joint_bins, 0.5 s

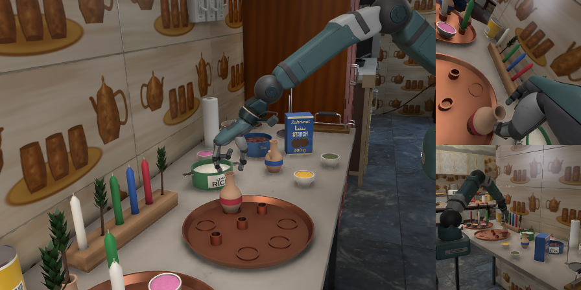R joints -34 41 84 18 -1, 612 390 134, 0 -1 -100, 82 57 0, 26, tips 15 18 124, 15 75 125, 6 44 74. Torso joints 705. Base. Camera 143 1243 529, 48 -82 -32, -87 -49 -5

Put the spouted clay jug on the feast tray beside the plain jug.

150 90 175 113 63 69 128 128 128 128 128 128 128 128 128 128 128 128 128
